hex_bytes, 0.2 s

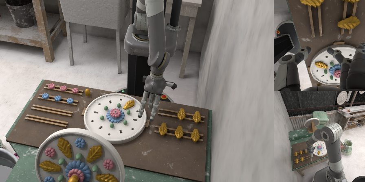R 132 1097 1030, 0 100 0, -34 0 -94, 53, tips 0 -39 176, 30 122 159, 0 37 178, -30 121 161. Camera 1959, 3 70 71, 100 -4 0

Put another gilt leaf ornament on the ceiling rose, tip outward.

9AE7B1800802805C2DA62800800800800800800800800800800800800
